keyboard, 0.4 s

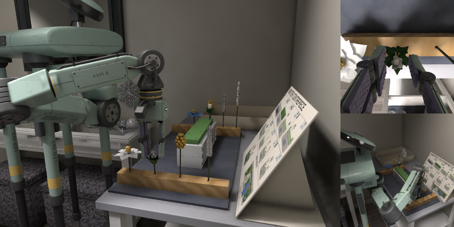R -55 265 701, 1 100 0, 95 -1 -31, 32. Base. Camera 383, -1 22 98, 100 3 0

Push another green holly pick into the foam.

> f1 x26
